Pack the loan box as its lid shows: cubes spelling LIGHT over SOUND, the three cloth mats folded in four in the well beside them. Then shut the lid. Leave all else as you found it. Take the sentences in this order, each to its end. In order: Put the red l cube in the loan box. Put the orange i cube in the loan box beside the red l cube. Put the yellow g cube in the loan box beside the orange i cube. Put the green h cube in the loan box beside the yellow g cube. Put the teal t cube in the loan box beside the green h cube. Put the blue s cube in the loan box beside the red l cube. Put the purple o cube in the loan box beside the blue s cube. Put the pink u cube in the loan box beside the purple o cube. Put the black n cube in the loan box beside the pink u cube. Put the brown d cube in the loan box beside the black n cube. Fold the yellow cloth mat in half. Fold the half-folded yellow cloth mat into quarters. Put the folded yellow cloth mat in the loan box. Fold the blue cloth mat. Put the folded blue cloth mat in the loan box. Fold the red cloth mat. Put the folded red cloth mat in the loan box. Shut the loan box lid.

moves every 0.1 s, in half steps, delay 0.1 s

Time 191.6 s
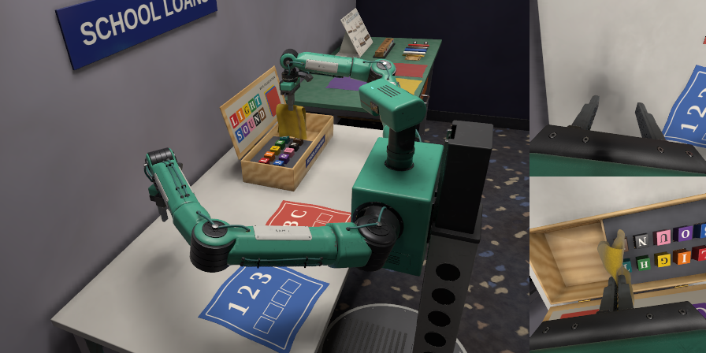C531 R514683695500600499459499409003e603642674 L412702529500600500590500457060e457660448

R521532534
R521532534e505528511
R520534532e505530511
R518534533e504526509
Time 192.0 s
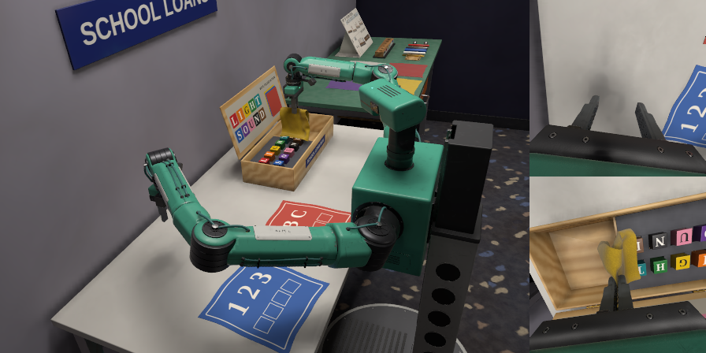C531 R518690703500600499459500409003e606648676 L412702529500600500590500457060e457660448

R516534531
R516534531
R518534531
R518536531
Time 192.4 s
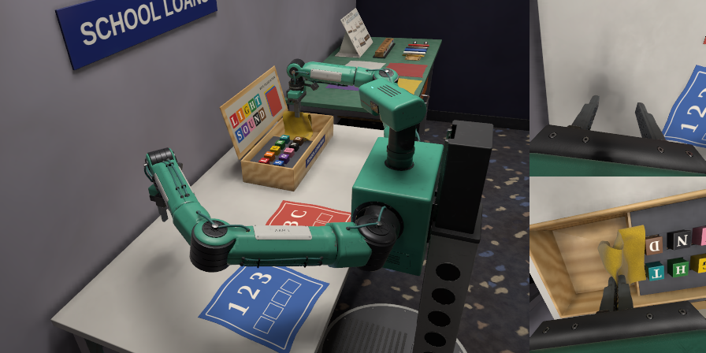C531 R522698710500600499459499409003e608653677 L412702529500600500590500457060e457659448

R516536531e501526506
R516536531e498528507
R516536531
R515534529
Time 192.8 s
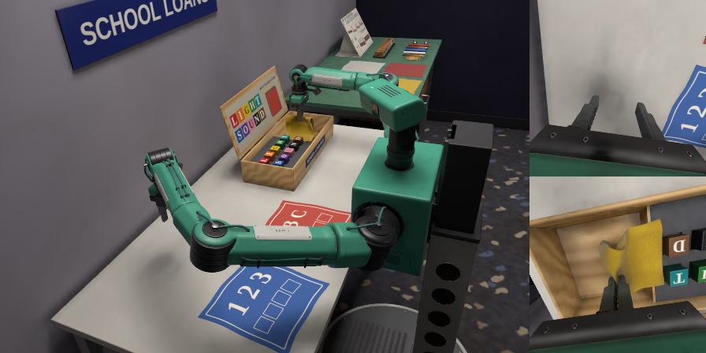C531 R525706718500600499459499409003e609658679 L412702529500600500590500457060e457660448

R517534529
R518534531
R516536531
R516536531
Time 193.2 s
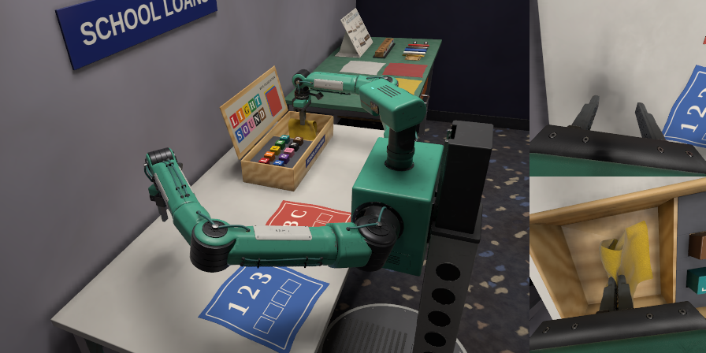C531 R528714725500600499459499409003e610661679 L412702529500600500590500457060e457660448

R515536529e495520503
R515534529e493522504
R517536529
R515536529
